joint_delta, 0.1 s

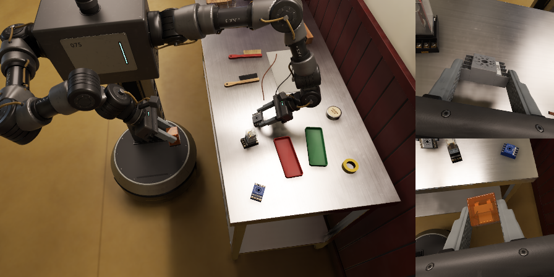R joints 94 -8 -68 90 -73 -7 -90, 451 218 1097, 9 64 -76, 98 6 17, 34. L joints -37 111 -30 86 -4 71 -160, 281 562 880, -7 -78 -62, -100 9 0, 60. Torso joints 705. Camera 953 301 1866, -52 3 -85, 12 99 -4

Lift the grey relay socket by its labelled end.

R499499499498501500499466 L466497515482531505515497
